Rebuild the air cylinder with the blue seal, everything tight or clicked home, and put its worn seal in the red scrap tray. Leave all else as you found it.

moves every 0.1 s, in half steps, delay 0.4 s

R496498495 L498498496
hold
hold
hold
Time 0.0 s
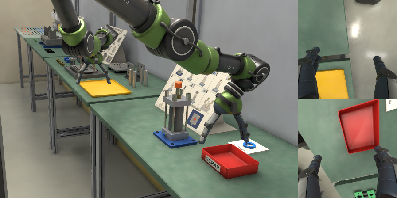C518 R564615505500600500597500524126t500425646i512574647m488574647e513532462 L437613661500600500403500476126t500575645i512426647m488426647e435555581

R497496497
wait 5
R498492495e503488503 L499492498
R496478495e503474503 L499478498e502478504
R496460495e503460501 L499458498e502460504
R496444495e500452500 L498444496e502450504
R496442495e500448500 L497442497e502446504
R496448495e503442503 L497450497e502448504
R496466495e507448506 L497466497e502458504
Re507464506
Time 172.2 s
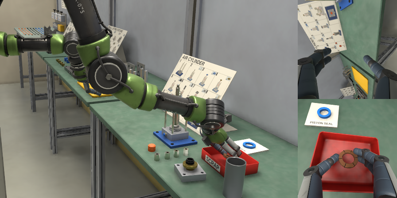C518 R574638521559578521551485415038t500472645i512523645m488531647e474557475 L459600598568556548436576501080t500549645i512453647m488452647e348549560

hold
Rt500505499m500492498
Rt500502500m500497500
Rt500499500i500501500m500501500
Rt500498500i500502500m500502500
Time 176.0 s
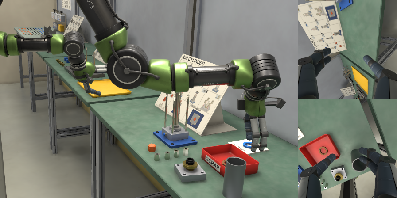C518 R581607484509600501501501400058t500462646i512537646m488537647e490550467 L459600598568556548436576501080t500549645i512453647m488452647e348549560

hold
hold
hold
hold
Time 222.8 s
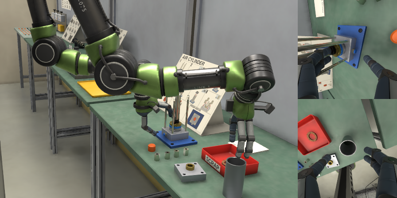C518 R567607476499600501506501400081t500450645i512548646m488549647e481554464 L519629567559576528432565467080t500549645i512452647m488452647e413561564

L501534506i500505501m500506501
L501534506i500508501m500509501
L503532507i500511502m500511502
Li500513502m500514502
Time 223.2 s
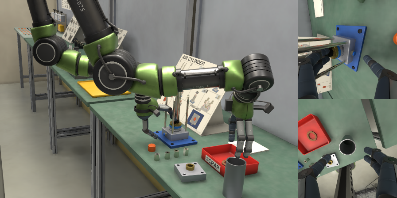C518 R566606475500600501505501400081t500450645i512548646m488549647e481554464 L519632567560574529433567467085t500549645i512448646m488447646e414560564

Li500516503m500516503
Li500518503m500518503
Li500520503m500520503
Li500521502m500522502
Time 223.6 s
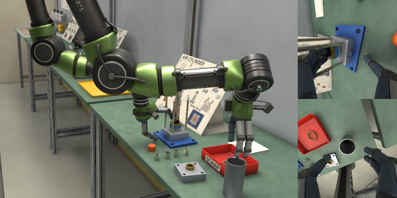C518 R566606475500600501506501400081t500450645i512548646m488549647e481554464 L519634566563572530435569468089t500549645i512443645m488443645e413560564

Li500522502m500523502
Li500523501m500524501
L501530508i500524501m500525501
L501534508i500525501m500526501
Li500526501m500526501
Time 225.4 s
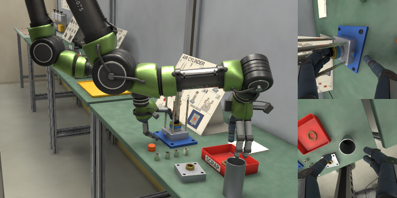C518 R566607475500600501506501400075t500454645i512546646m488546647e481554464 L520632567565570531437571469083t500549645i512449647m488449647e412561564

R496528500499500498500 L453490483i500516497m500518497
L456478480i500488501m500490500
L447478478i500477502m500477502
L443478479499500503500i500478501m500477501
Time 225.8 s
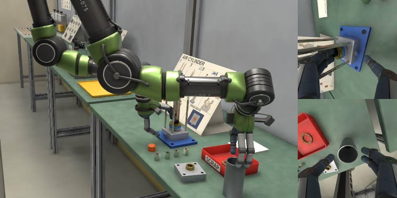C518 R568617476499600500506500400069t500457645i512543647m488543647e483553464 L520629567562573529435568468070t500549645i512462647m488461648e412561564

L432482504499502513500i500486500m500485500
L425482533500502524500
L421470559498508531500
L422456571498514529500
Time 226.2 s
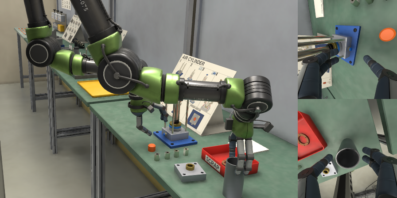C518 R568620475500600500506500400073t500454645i512545646m488545647e483553464 L512627564559575528432566467066t500549645i512466647m488467647e406562564

L427444578501518517500
L429442583507518501500
L424448581516514486500
L414458579525508478500
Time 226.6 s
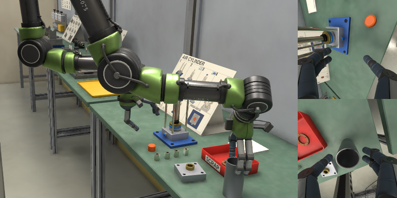C518 R568620475500600500506500400073t500454645i512545646m488545647e483553464 L500623567551582527425557468080t500549645i512452647m488453647e399562565

L404464570531502476500
L398464562533500475500
L396462552533498477500
L397458545533498477500
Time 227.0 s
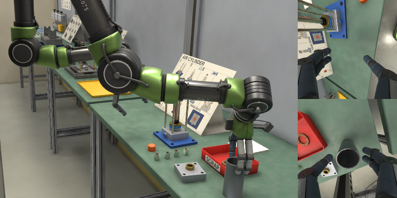C518 R568621476500600500506500400073t500454645i512545646m488545647e483553464 L488614581550583524419555478080t500549645i512452647m488452647e388562565

L410458533529498481500
L425460524524498485500
L452474515516498491500
hold
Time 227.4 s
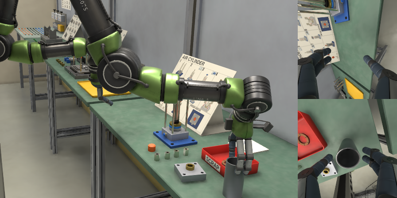C518 R568620476500600500506500400073t500454645i512545646m488545647e483553464 L471607593561570537428569490080t500549645i512452647m488452647e364557561

hold
hold
hold
L497498499
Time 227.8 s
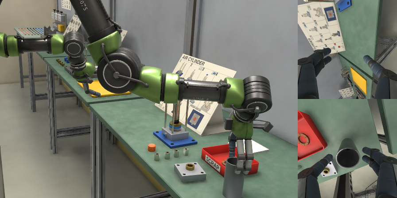C518 R568620476500600500506500400073t500454645i512545646m488545647e483553464 L458600598567557547435576500080t500549645i512452647m488452647e347549558

hold
hold
hold
hold
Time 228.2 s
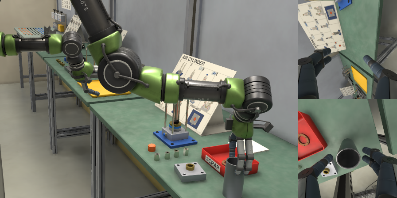C518 R568621476500600500506500400073t500454645i512545646m488545647e484553464 L458600598567557548435576501080t500549645i512452647m488452647e346548558

hold
hold
R499498498 L497502499
hold
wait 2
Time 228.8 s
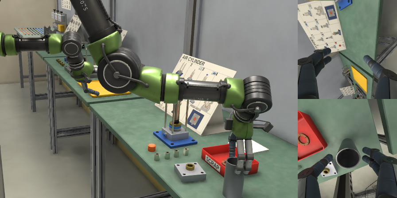C518 R568621476500600500506500400073t500454645i512545646m488545647e483553464 L458600598567557548435576501080t500549645i512452647m488452647e346548559

R496498500t500504500i500496500m500496500
R494496501502500499500t500512500i500488500m500488500
Rt500512500i500488500m500488500
Rt500507500i500493500m500493500
R496498500t500505500i500496500m500496500
Rt500510498i500493499m500492499
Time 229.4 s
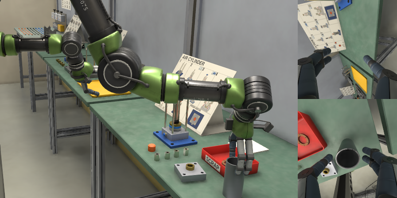C518 R568620475500600500506500400072t500455645i512544646m488544647e484553464 L457600598567556548435576501080t500549645i512452647m488452647e346548559

Rt500516496i500488498m500488498
Rm500487498
Rt500516496i500486497m500485497
Rm500484497
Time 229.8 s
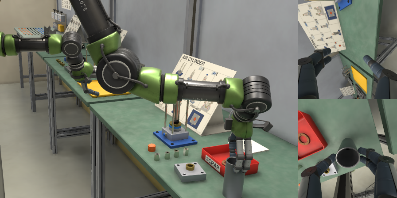C518 R567620475500600500506500400052t500465646i512534647m488535647e483553464 L457600598567556548435576501080t500549645i512452647m488452647e346548559

hold
R497494499
R497476499
R496454502
R492430512
R487414525
R479400542
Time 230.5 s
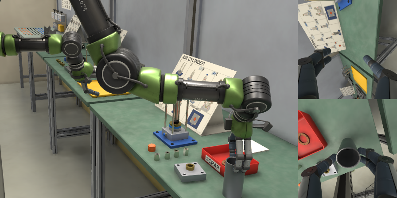C518 R567620475500600500506500400049t500467645i512533646m488534647e483553464 L458600598567556548435576501080t500549645i512452647m488452647e346548559

R470392557
R466392572
R465398585
R464410597
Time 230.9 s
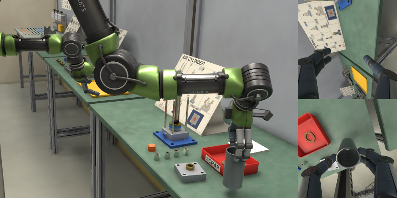C518 R566610477500600500506500400049t500467645i512533646m488534647e481554464 L458600598567556548435576501080t500549645i512452647m488452647e346548559

R461422606
R461430611
R461434615
R463434615
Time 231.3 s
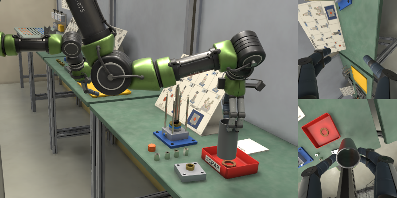C518 R562592489501600500506500400049t500467645i512533646m488534647e478555468 L457600598567556548435576501080t500549645i512452647m488452647e346548559

R461434615
R463432615
R463434615
R461436615
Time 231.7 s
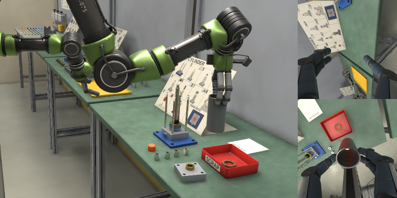C518 R555580507500600500506500400049t500467645i512533646m488534647e478555474 L458600598567556548435576501080t500549645i512452647m488452647e346548559

R459440616500498500500
R454450619500494500500
R450460620500490500500
R446470622502488499500
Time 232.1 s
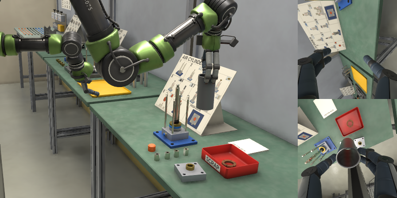C518 R549568528500600500506500400049t500467645i512533646m488534647e480553481 L457600598567556548435576501080t500549645i512452647m488452647e346548559

R444482621503484501500
R446504611503480501500
R450528596502478499500
R466570563502476499500
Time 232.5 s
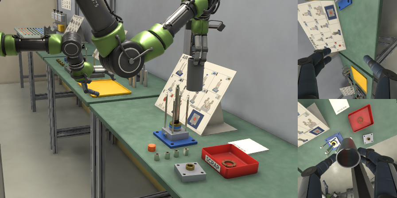C518 R542560549500600499509499400049t500467645i512533646m488534647e482550492 L457600598567557548435576501080t500549645i512452647m488452647e346548559

R482602530502474499500
R495626504500474500500
R498628496500476500500
R499616494502480499500
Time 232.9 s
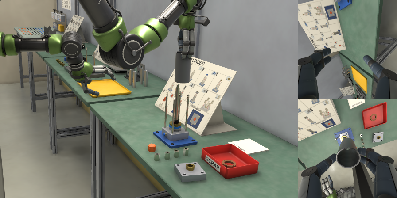C518 R533560569500600500520500402049t500467645i512533646m488534647e481547501 L457600598567557548435576501080t500549645i512452647m488452647e346548559

R498602496503484501500
R498586496502488499500
R497570499502492499500
R497544497
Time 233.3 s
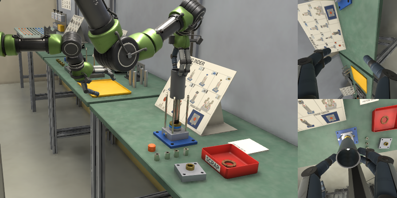C518 R531579573500600499535499406049t500467645i512533646m488534647e478549500 L457600598567557548435576501080t500549645i512452647m488452647e346548559

R497520497500498500500
hold
hold
R499498498
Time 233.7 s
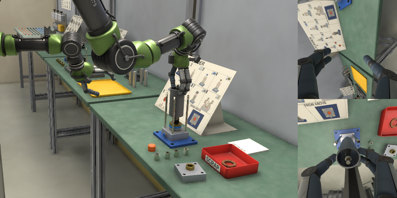C518 R531596573500600500542500409049t500467645i512533646m488534647e476550498 L457600598567557548435576501080t500549645i512452647m488452647e346548559

hold
hold
hold
hold
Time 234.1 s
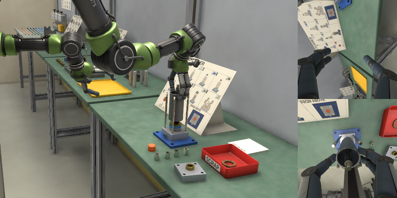C518 R531599573500600500543500410049t500467645i512533646m488534647e476550498 L457600598567557548435576501080t500549645i512452647m488452647e346548559

hold
R498496496
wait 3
R499508498
R499516498
R499524498
R499524498
R499526498
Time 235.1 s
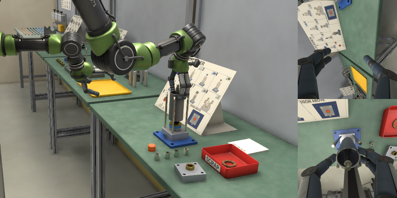C518 R531599573500600500543500410049t500467645i512533646m488534647e476550498 L457600598567557548435576501080t500549645i512452647m488452647e346548559

R499526498
R499526498
R499524498
R497524499
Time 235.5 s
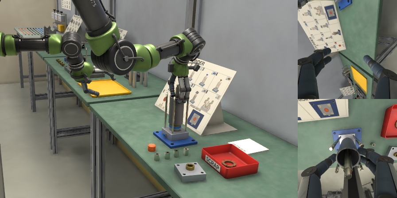C518 R532603573500600500543500410049t500467645i512533646m488534647e476550498 L457600598567557548435576501080t500549645i512452647m488452647e346548559

R497524499
R497516499
hold
hold
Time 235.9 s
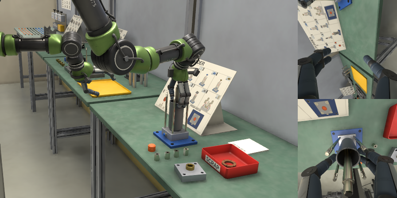C518 R532608573500600500543500410049t500467645i512533646m488534647e476550498 L457600598567557548435576501080t500549645i512452647m488452647e346548559

hold
hold
R498504495
hold
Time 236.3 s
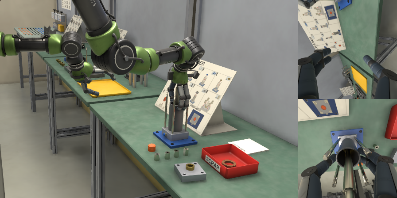C518 R532610573500600500543500410049t500467645i512533646m488534647e476550498 L457600598567556548436576501080t500549645i512452647m488452647e346548559

hold
Rt500508499i500493499m500492499
Rt500501500i500500501m500500501
Rt500499500i500502500m500502500
Rt500498500i500503500m500503500
Rt500497500i500504500m500504500
Rt500492500i500508500m500507500 L499498498
Rt500481500i500515500m500515500
Rt500480500i500518500m500517500
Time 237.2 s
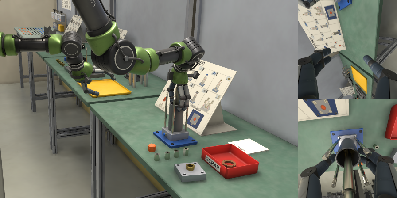C518 R532610573500600500543500410053t500465645i512534647m488536647e476550498 L457600598567557548436576501080t500549645i512452647m488452647e346548559

Rt500486500
hold
hold
hold
